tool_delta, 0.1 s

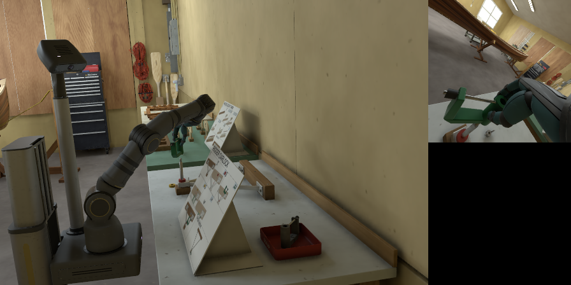R -167 366 1719, -22 97 3, -67 -17 72, 21, tips 12 22 104, 17 56 105, 4 57 106. Base. Camera 587, -1 21 98, 100 6 0

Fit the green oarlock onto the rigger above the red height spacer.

R499500507500501495485t501513496i500492498m500497499
